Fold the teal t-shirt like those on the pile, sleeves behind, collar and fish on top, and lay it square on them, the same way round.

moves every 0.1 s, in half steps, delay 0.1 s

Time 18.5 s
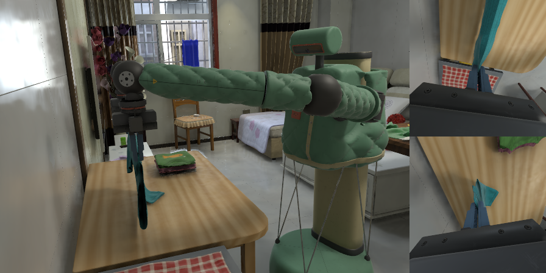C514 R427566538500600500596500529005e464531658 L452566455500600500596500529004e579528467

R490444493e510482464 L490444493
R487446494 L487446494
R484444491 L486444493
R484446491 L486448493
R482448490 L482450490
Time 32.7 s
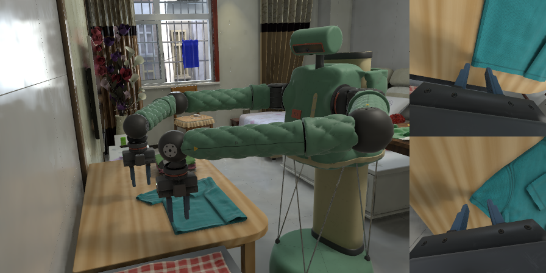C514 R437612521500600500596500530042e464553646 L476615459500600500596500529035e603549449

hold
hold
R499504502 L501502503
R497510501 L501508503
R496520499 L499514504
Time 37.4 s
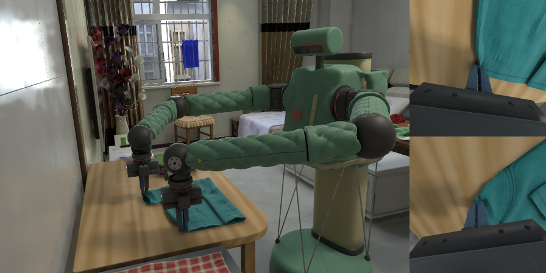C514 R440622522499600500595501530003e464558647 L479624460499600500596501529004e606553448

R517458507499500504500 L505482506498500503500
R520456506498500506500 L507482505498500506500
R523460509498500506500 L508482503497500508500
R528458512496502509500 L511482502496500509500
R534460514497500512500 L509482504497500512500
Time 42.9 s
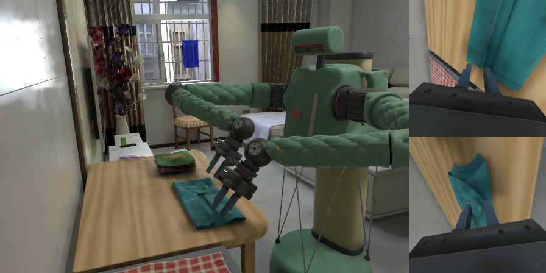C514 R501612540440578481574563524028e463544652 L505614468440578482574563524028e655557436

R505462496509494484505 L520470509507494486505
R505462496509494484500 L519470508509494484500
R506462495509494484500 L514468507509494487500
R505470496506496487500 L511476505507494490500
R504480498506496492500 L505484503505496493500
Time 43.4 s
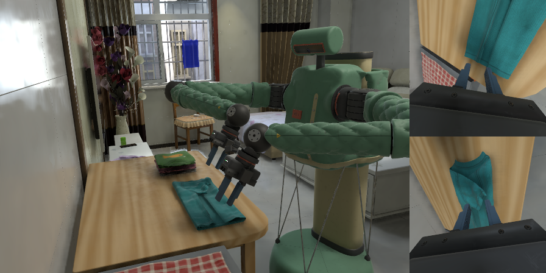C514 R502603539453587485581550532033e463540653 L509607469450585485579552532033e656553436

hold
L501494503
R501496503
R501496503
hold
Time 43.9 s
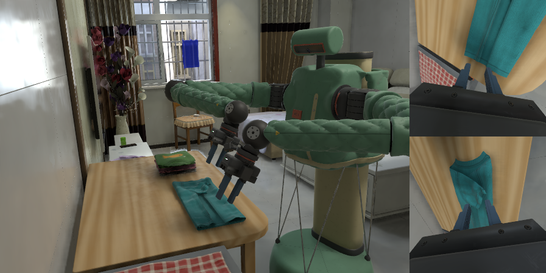C514 R503601538455588486581547534033e463539653 L510606469452586485580550534033e655552436

R499498502 L501496503500498500500
R497496498501496498500 L502496504501496498500
R494496491502492497500 L505496503504492498500
R492496487505490496500 L505496503506488499500
R488494482508484496500 L508496503507484497500
R485492475509480494503e502498489 L511498505509480497503e487496498
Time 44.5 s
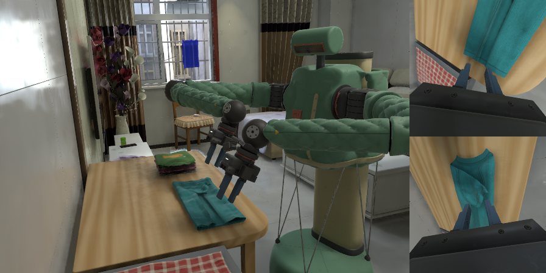C514 R501601536457589486580545539033e463539653 L510606470454587485578548540033e655552436

R482492470510476492500e503498485 L511498505512476496500
R481494465511474491500e502500482 L513496506513472495500
R481494460511472491500e504510473 L513498506516470494500
R481494458511470491500e505510467 L513498506516466494500
R483494454512468489500 L513498506516466494500
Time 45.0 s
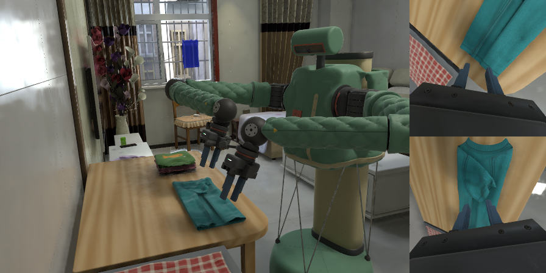C514 R496600526468594487571533562036e464538648 L513606470461591486567538564036e653550436

R485494455512470489500 L513498506516468494500
R486494454514470490500 L513498506516468494500
R488496453513468492500 L511500505516466494500
R488496453511468491500 L511500505516466494500
R490498454512470489503 L509500504516468494503
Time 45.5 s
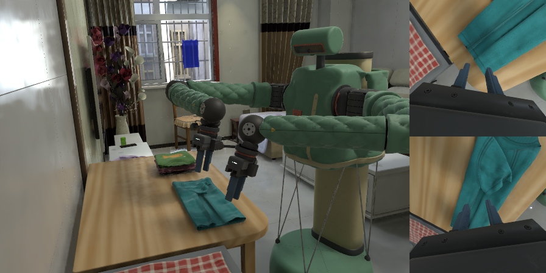C514 R492599515479597491555519581036e466539640 L516607471469594489548526584036e652551436

R490498454511470491500 L508498506516468494500
R493498454511468491500 L508498506516468494500
R494498452510468490500e520512439 L508500506515468496500e487502501
R496500449507468490500 L507500505515468496500
R499502448507468490500 L507500505516466494500
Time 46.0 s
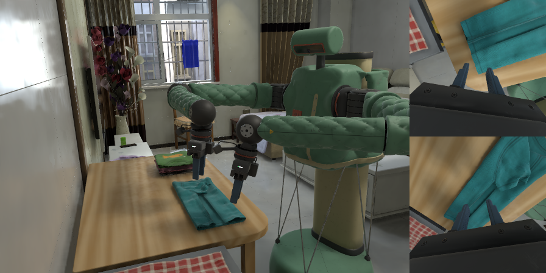C514 R490600501491600498528504596039e471541625 L518608472477597495519509598039e651551436

R499506448507468490500 L505502503516468494500
R501510445507468490500 L505502503513472495500
R504512445507468490503 L503502502511474495500
R508512442508468488500 L502504504508478496500
R508514442507468490500e547522414 L502508504505480496503
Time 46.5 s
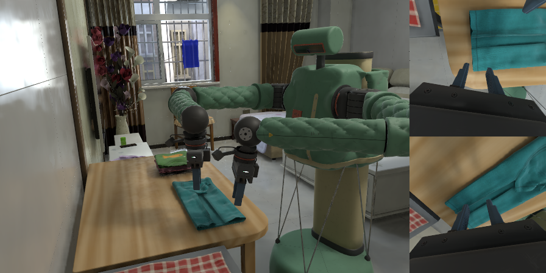C514 R490602487500600503502497600039e476545612 L519609472482598502495497600039e651553436

R508518442507470490500 L504510505505482496500e490506500
R509518445506474492500 L503510502505482496500
R511524449505480493500 L502508504505484496500
R512530455503486495500 L502510504504486498500
R510528464501490496500 L501506503503490499500
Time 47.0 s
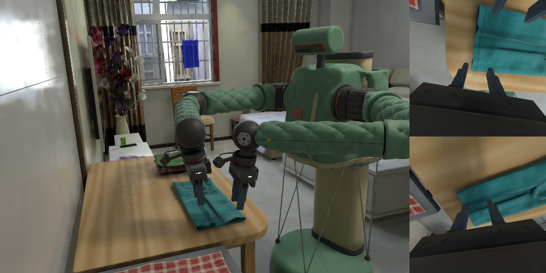C514 R492609471507599511476491597042e490551591 L520612472485599504477492597042e650554436

R510524471499492497500 L501504503501492498500
R507514483 L501502503501494498500
R507506490500498500500
R502502497
hold
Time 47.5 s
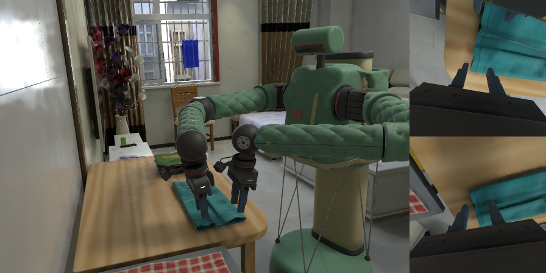C514 R494614464509599512470491595042e494554585 L520614472485599505471491595042e649554437

hold
hold
R499500504 L501502503
R499506504 L501508503
R502514504 L499514504
R502520504 L499520504
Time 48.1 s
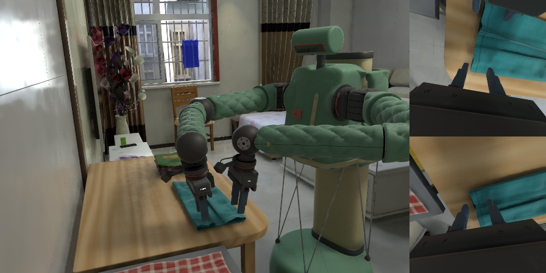C514 R494615464509599512471491595042e494555585 L520615472485599505471491595042e649555436

R502522504 L499522504
R499522504 L501522503
R501520506 L499520502
R501520506 L499522502
R502516504 L499516504
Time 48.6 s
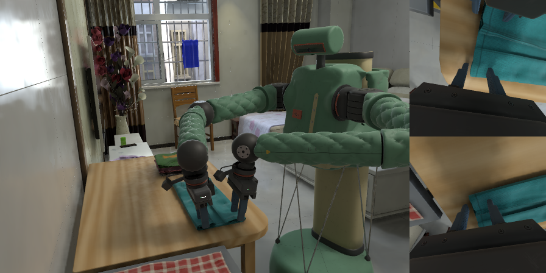C514 R494621465509599512471491595042e494559586 L519621473485599505471491595042e649557437

R501510503e516510484 L499510504
R501504503 L501502503e490500500
Le489498502
hold
R501500503 L499500502
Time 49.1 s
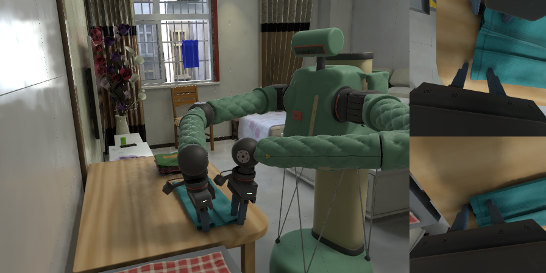C514 R494624465509599512470491595042e494559586 L519624473485599505471491595042e648558437

hold
hold
hold
R501500506500500500495 L499500504500500500495
R500500507500500500491 L499500504500500500490
L500500507
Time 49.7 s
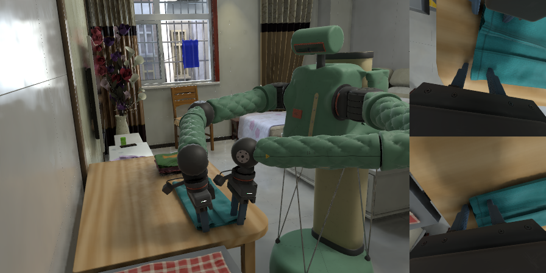C514 R494624465509599511471492595042e494559586 L519624473486599504471492595042e648558437

R500500510501498498491 L499500509500500500486
L499498509
R500500507500500500495 L498500506500500500496
R500500507 L500500507
R499500509500500500495 L500500507500500500495
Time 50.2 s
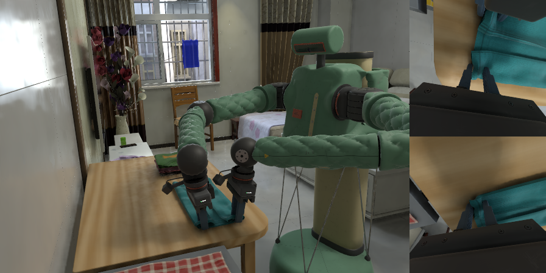C514 R494624466509599512470491595023e493559587 L519624474486599505471491595024e648558437

hold
R500500507500500500496 L498500506500500500495
R500500507 L497500508
R500500507500500500495 L499500509500500500495
R500500507 L499500509
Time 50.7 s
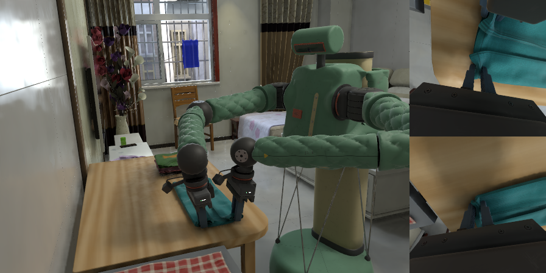C514 R493624467509599512470491595014e492559587 L519624475486599505471491595014e647558437

R500502507498500499497 L500500507498500499497
R500502507 L500500507
R499502509 L497502508
L499502509
R500502507
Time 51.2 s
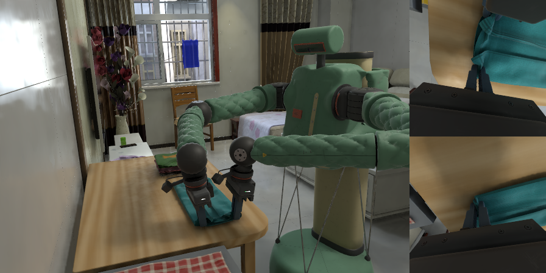C514 R493624468509599512470492595007e491559589 L518624476486599505471492595006e646558437

R500502507
hold
hold
L499502504
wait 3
R499498504 L499498504
R499496504 L501496506
R499490504 L500490507
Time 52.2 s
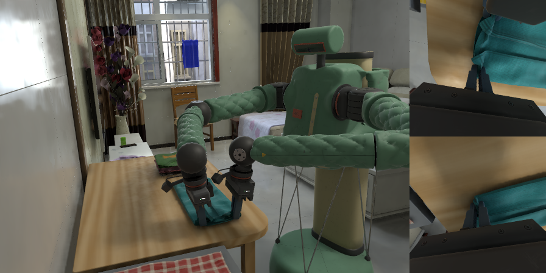C514 R493624469509599512470491595007e491559589 L518624476486599505471492595006e646558437

R500480507 L500480507497500501500
R499472509497500501500 L499472509
R499466509496500499500 L499466509496500499500
R499460512494502498500 L499462512
R498456513494502498500 L497456515496500499500
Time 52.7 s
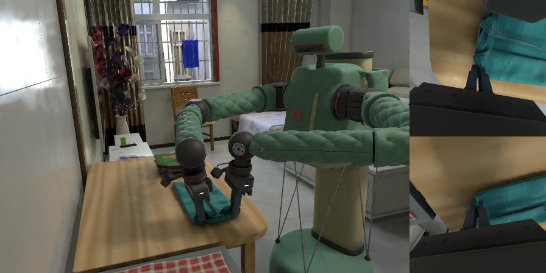C514 R492620470509599510470493595007e489557592 L518620478486599503471493596006e645556437

R496454519494500498500 L495454518494498498500
R494450523492500497500 L494450523492498497500
R492450529491500496500e481488528 L492450529491500496500e461472507
R491448535491500496500 L491446535488500497500
R491448538489500498500 L490448539488500497500
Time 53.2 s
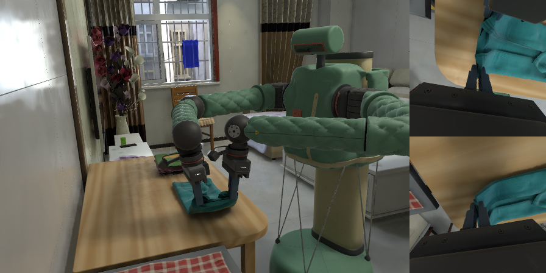C514 R491608474511599504471500596007e483552600 L516608482488599497471499596006e640551438

R489450541488502497500 L489452541488500497500
R488458543489502495500 L489458541489498495500
R488464545489500495500 L488462545489498495500
R487466547488500497500 L487464547488500497500e445476516
R487468551488500497500e474504555 L487468551488500497500e441478518
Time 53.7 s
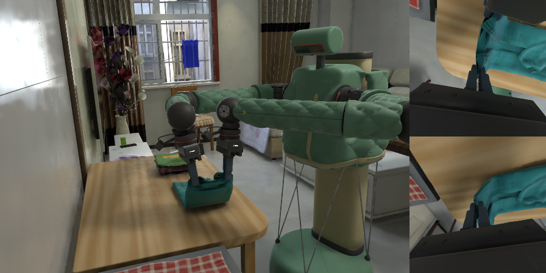C514 R488597484514599494471510595006e475550615 L513597492492599487470510595006e629543440

R485468553489500495500e476504556 L484470555488500497500e440476520
R486472556489500495500 L484472555488500497500
R486478556488502497500 L484476555488500497500
R484482555488502497500 L485482557488498497500
R483488556489500495500 L485490557488498497500
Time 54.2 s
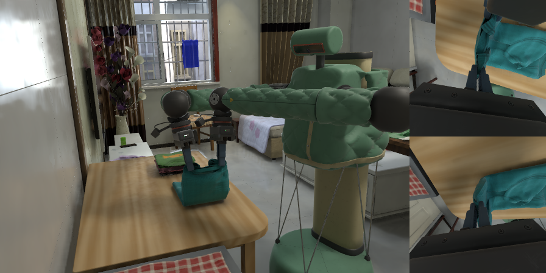C514 R484590498517597483472521594006e467550633 L509590505494597476470521593006e615535446

R483496556489500495500e483526564 L483496556488500497500
R484502559488500497500e485526565 L483502556488500497500
R484506559488500497500e487528569 L484506559488500497500
R484514559489500495500e489536565 L485514560488498497500
R484514555489502495500e492534565 L482512558489498498500e433476544
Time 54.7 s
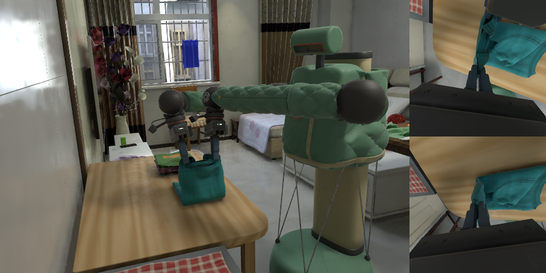C514 R480590512520594473474532591006e463555653 L505590520498594465471532590006e598532454

R486518556488502497500 L486518556488500497500e434458550
R485516553488500497500 L487516551488500497500e437466549
R488522550488500497500 L489524551489500495500e436482551
R488528545488500497500 L488528545491500496500e440472556
R488536543488500497500 L488534543489500498500e439478557
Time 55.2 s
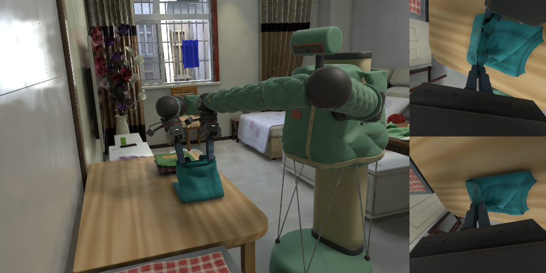C514 R475595526523590463476542587006e461562671 L501596534501590456471543586006e583523466

R489538541489500495500 L489536541487498498500
R491540538489502495500 L490540539488498497500
R492540533489502498500 L492540536489500498500e445502552
R494534527491500499500 L495536528492500497500e455482552
R496532524494500498500 L496530524494500498500e461488546
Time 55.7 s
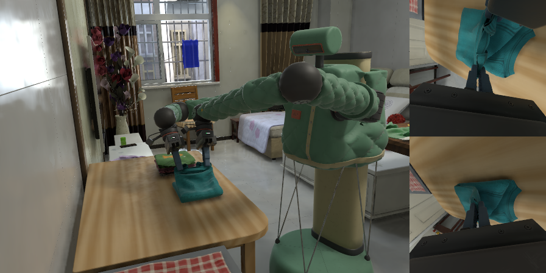C514 R472606537526585454478552583006e462572687 L497606544504584447472552580006e568520479

R498528520494500498500 L496528519496500499500
R497526515496500499500 L497526515496500499500
R498520511497500498500 L499520512
R500516507 L499514509
R501508506 L501510506498500499500
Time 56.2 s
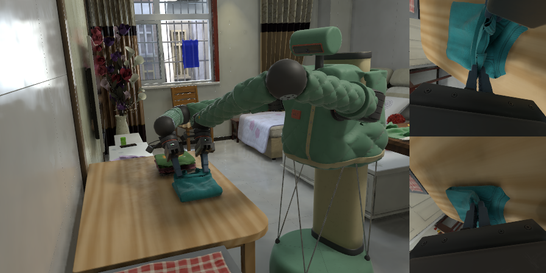C514 R470614541528582450479556580006e464577695 L495614549506582443473557578006e561519487

R502502504499500502500 L502504504
hold
hold
hold
R503498499
hold
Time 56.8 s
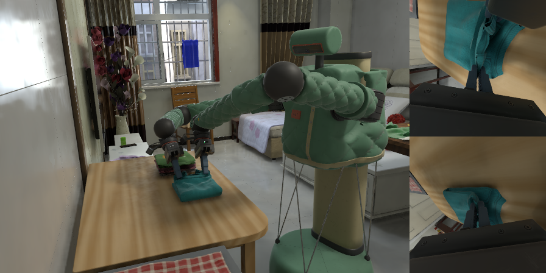C514 R470616543528581449479557579006e465578696 L495615550506581442473557577006e560520488

R504498498 L503498499
L504498498
hold
hold
hold
R501498503 L501500503
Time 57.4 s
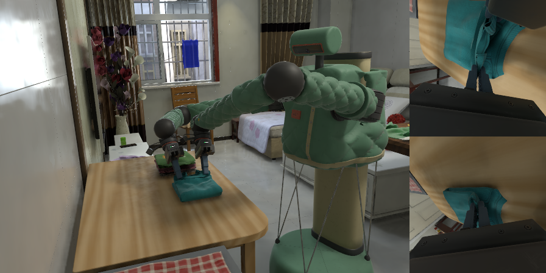C514 R470616542528581449479557579006e465578696 L495615550506581442473557577006e560520488

R500500507 L498500506
R499500509 L499502509
R499500509500500500518 L499500509499500502518
R500498507 L500498507
R501496506
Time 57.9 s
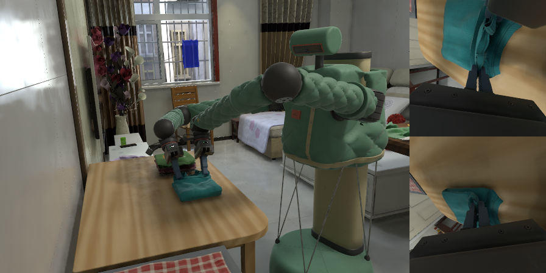C514 R470616544528581449479557579007e465579698 L495616552506581442473558577020e559521490

L502496501
hold
hold
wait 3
R501496503502500501500 L502494504503500499500
R499494509503500502500 L499492509506500502500
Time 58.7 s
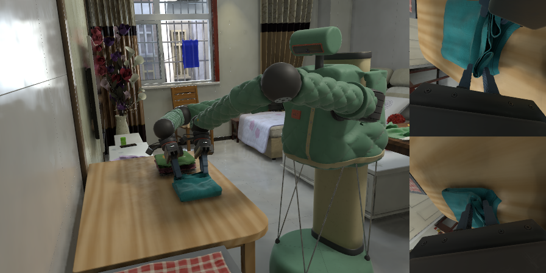C514 R469616545528581449479557579024e465579698 L494616552506581442473557577024e558521490

R497490515508500503500 L496490517509500504500
R497486522512500503503e496480495 L497488522512500503504
R495486521515500506500 L497488522514500505500
R495486521517498507500 L497488522515502506506
R495490518518498505503 L498488520518502505500
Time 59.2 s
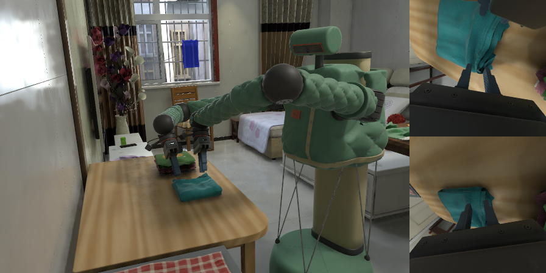C514 R468614549525587457477549584027e464574699 L493614557503586450471549582030e559522488

R493488517518498505505 L498488518518502505500
R497490512518500505500 L500488514518500505500
R499486509518500505507 L502488511518500505510
R502482504517498504500 L504484505517502507500e519512476
R502480501515498506507 L504480501515502506506
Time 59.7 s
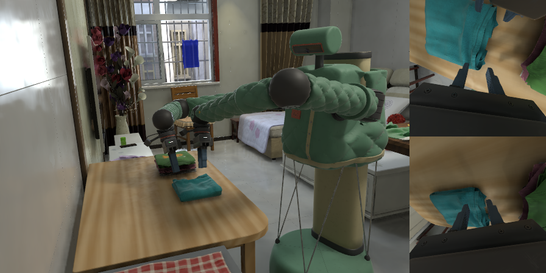C514 R466612553521593471475534591039e463568695 L492612561499593464470534589040e563525483

R500476500515498506500 L506478502515500506500
R500476500515500506500 L506478502515500503500
R501480498512500503500 L506482499511502502500
R501488498 L503488499506502502500
L502492501503500502500
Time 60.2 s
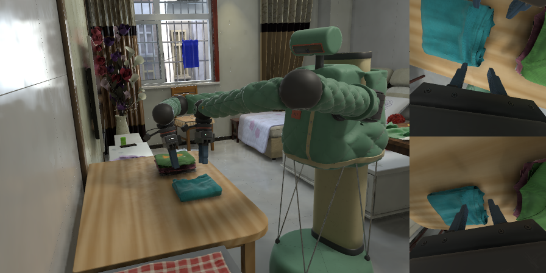C514 R466607553518597483473521594046e462562688 L493607561495597476471522593046e570526476

R503494499502500501500 L502496501502498501503
hold
L504498498500500500500
R503498499
hold
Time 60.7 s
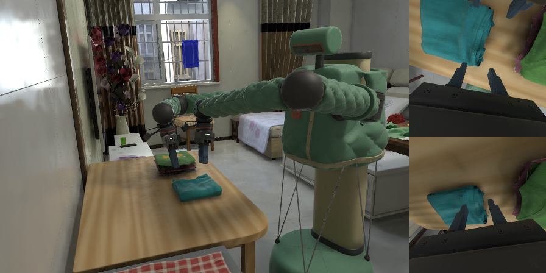C514 R466607553518597484473520594046e462562687 L493607561494597477470521593049e570526475

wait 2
R504500498 L501500498
R503506495500500500503e499502487 L502506497
R503514492502500501500 L503514495502500501500
R501520491 L503520492504500501500
R503524492503500502500 L504524491
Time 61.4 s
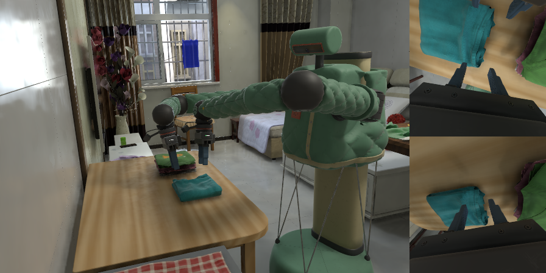C514 R466609552517597484473520594049e462561686 L493609561494597477470520593049e570527475

R502524494503500502500 L503526492503500502500
R503524495 L503526495
R503526495502500501500 L505526496502500501500
R503528495 L505526496
R502528497 L503526495e496520499
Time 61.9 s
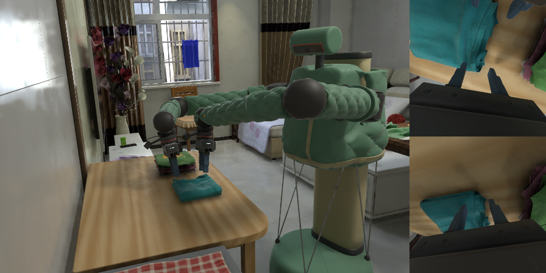C514 R466616550516598486472518594049e462565684 L493616559493598479470518594049e571532473

R504526498 L502526497e494518501
R504522498 L503522499
R504516498 L503518499
R503510499 L503510499
L503504499
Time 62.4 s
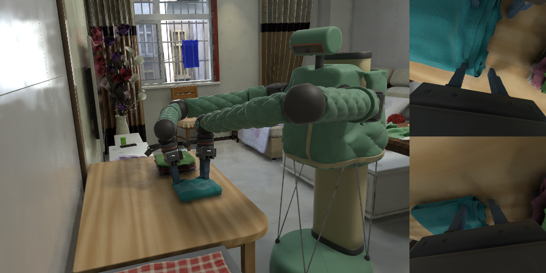C514 R466623550516598487472518594049e462568683 L494623558494598479470518594049e570535473

R503502499
hold
hold
R504502498501500498496 L504502498500502500496
R505502496498500499491 L503502495500502500491
R505502493498500499500 L505500493498500499500
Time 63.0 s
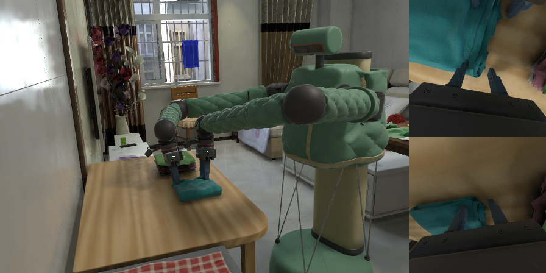C514 R466623550516598487472517595049e462568683 L494623558493598480470517594044e571536472

R505502493498500499485 L503500495498500499495
R505500493 L503500495
R503500495498500499495 L505498493500500500495
R505500493 L505498493
R503498495497500501494 L503500495499500502495
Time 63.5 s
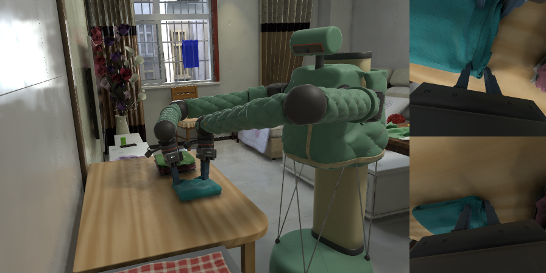C514 R467624548517598486472518594031e462569682 L494623557494598479470518594030e571536472

R503498495 L503500495497500501500
R504498498500500500495 L503498495498500499495
R503500495 L503500495
R503500495500500500495 L503500495500500500494
R503500495 L503500495
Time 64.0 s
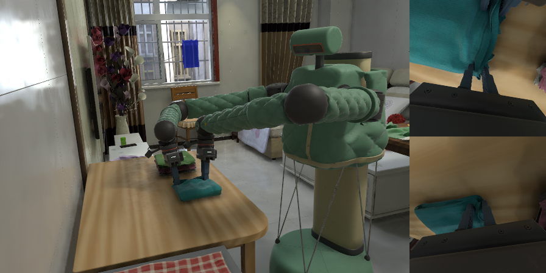C514 R467623547517597485472519594020e462569681 L494623556494597478470519594021e572535472

R502500497500500500495 L503500495500500500494
R503500495 L503500495
R503500495500500500496e500502490 L503502495499498502497
L503502495
R502502497 L505502493498500499500
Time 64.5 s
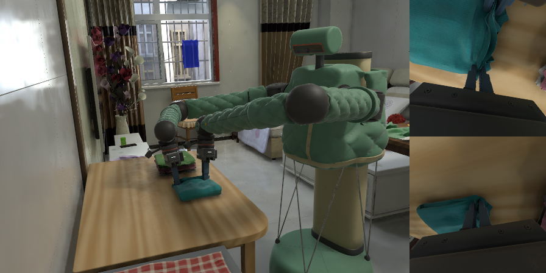C514 R467623546517597485472520594007e462569681 L495623555494597478470520593008e572535471

R503502495498502499500 L505502493
R503502495
hold
L504502498
hold
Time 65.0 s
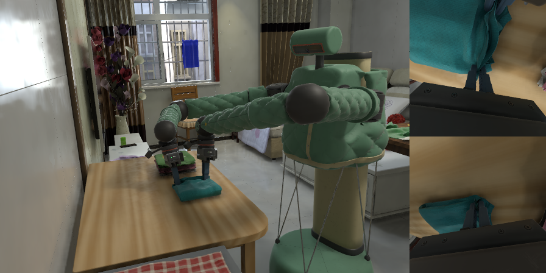C514 R468623545518597484473521594007e462569680 L495623554495597477470521593008e572535471

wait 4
R503498499 L502498497
R503492499 L502492497
R504484498 L504484498
R504478498 L504478498
R504474498 L504474498499500502495e502488501
